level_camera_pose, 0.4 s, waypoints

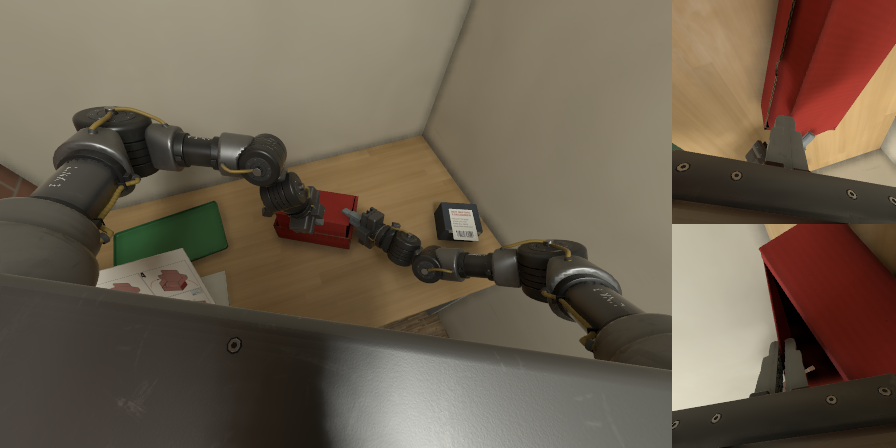R 32 664 415, -71 22 66, -4 94 -35, 5. L -48 617 362, 30 93 22, 16 -27 95, 0. Base. Head 8 60. Camera 1564, 0 87 50, 100 0 0
R508666354429522566496594465005 L488654341530593522516473595000 B500500500 E500500

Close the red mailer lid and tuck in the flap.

R508666354429522566496594465021 L486659351524596514516482597000
